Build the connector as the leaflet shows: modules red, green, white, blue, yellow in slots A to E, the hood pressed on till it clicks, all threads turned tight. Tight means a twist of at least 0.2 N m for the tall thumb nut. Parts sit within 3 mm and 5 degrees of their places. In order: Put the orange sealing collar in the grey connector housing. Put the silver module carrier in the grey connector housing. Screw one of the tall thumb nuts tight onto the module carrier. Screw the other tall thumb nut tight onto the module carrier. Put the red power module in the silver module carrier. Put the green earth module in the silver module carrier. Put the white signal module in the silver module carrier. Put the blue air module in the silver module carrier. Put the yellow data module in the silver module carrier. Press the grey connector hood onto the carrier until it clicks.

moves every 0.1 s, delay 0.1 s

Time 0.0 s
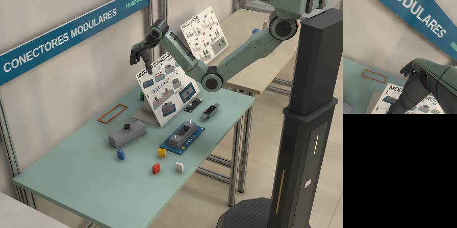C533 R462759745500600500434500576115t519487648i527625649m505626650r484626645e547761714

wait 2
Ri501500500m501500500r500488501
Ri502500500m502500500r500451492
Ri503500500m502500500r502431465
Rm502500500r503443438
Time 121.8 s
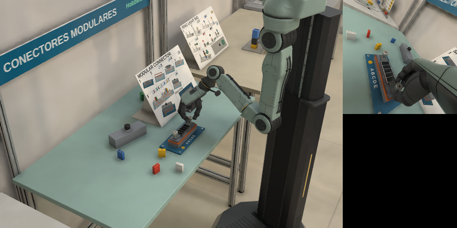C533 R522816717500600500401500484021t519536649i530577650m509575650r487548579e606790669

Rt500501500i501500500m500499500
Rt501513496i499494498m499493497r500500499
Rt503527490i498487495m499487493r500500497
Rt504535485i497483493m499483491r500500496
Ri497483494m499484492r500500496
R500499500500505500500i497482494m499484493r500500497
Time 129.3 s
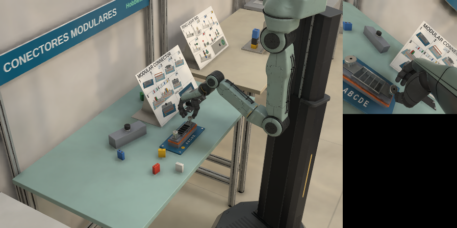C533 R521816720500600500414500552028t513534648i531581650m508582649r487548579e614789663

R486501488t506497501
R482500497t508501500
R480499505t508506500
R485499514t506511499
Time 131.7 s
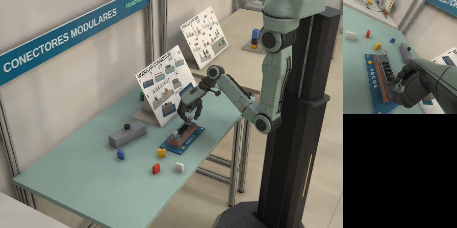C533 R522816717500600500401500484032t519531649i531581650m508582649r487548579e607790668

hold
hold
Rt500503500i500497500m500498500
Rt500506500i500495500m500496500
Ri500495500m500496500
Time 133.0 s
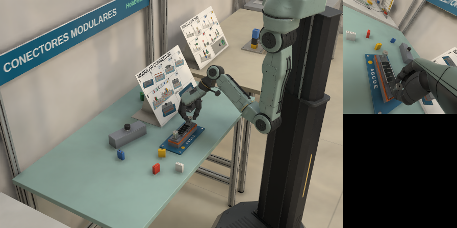C533 R522816717500600500401500484016t519539649i531575650m508573649r487548578e606790668

R499499500500509500500r500500497
R499499500500516500500t504526491i497485495m500490496r500500497
R499499500500518500500t505529489i497484494m500489495r500500497
R499499500500518501500t507533487i497482494m499487495r500501497
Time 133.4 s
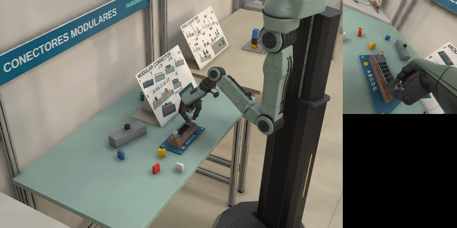C533 R522817717500600500400500501014t517540648i532574650m508573649r487549573e609790666

R500499501501518501500t509536485i496481493m499486494r500501497
R500499501501519500500r500501497
R499499500500519500500r500501497
R499499500500518500500t511535485m500489495
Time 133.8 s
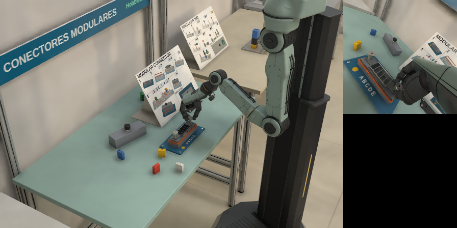C533 R522816717500600500404500528012t515541648i532574650m507570648r487550570e614789662

R499499500501518500500
R499499500501518500500t513535485i496480493r500502499
R499499500500519500500
R499500501500519500500
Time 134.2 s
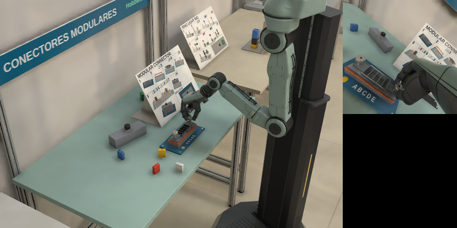C533 R522816717500600500415500553012t514541648i532573650m508570648r487552568e618789661

R499500501500518500500
R499500501500518500500t514536484
R499500501501519500500
R499500501501519499500t516536484i496481492
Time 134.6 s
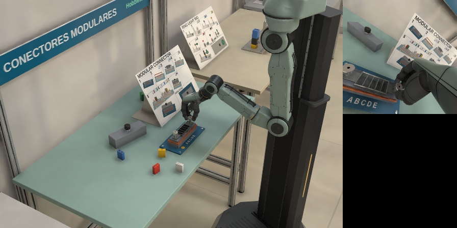C533 R522816717499600500433500574012t514541648i532573650m508570649r487552567e619789663

R499500502500519499500
R499499502500519500500
R499499502500519500500
R499499502500516499500t518536484i494482492m499488494
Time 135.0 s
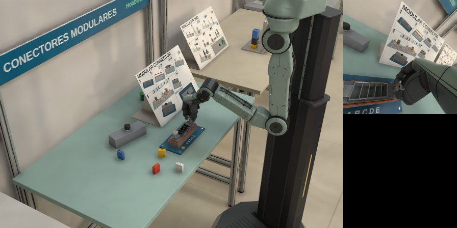C533 R522816717499600500456500590011t513541648i533572650m508571649r487552567e617789665

R498499501500510499500
Rt519535484i495479491m500494497
R497499501m500496498
hold
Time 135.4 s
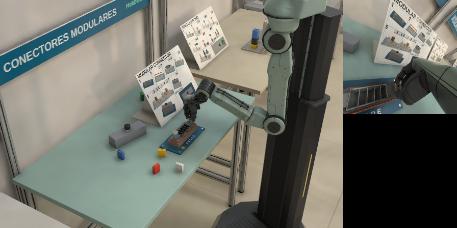C533 R523817717500600500468500595009t514542648i532573650m508566646r487552567e614789667

R499500500t520536484
hold
Rt520535484i494477491
hold
R499500500
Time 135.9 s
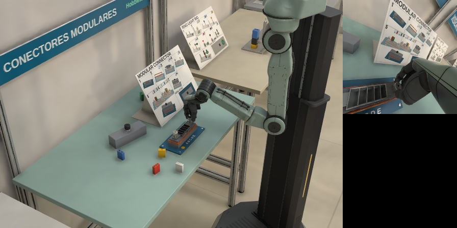C533 R523817717500600500467500595009t515542648i532574650m507566646r487552567e614789667

Rt521535483i495476490m500497499
hold
hold
Rt515531487i497478492
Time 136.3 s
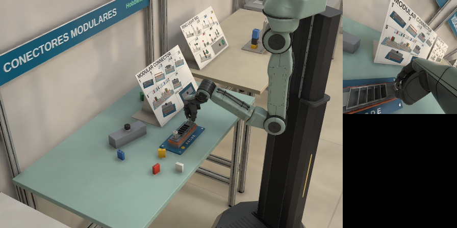C533 R523817717500600501467500594009t516543648i530576650m507565647r487552567e615789667

R495500500t506513496i500490497m500501500
R493499501t497499500i501499500m500503501
R493499500t498499500i499500500m500503501
Ri500501500m500503501
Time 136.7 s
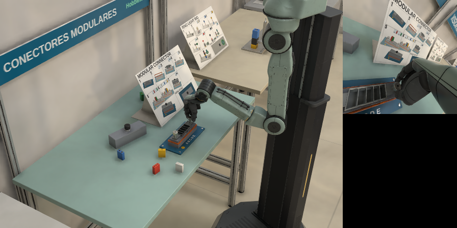C533 R523816717500600500468500595012t514539648i531576651m507565646r487552567e614789667

Rt503501500i500502500
R498500500t503500500i500503500m500503501
Rt505495500i500506500m500508501r500499502
Rt507492500i500506500m501514502r500497507
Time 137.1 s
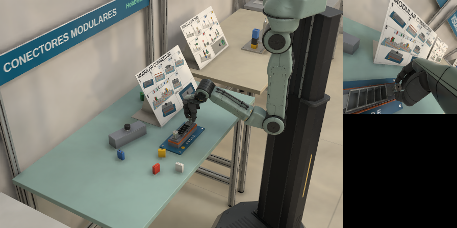C533 R522816717500600500468500595017t513537648i531578650m507569647r487552567e613789667

Rt507492500i500503500m501514502r500497508
Rt505495500m501506502r500498508
Rt501500500i500498499r500499505
R501500500500499500500t499502500m500498500r500500503
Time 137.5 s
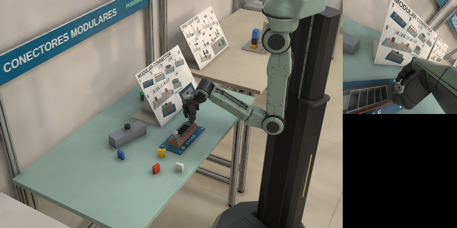C533 R522816717500600500468500595035t521529648i531583650m508583650r487549577e613790667

R500500500500496500500i500499500r500500502
R500500500500492500500
R500500500500487500500
R501500500500484500500
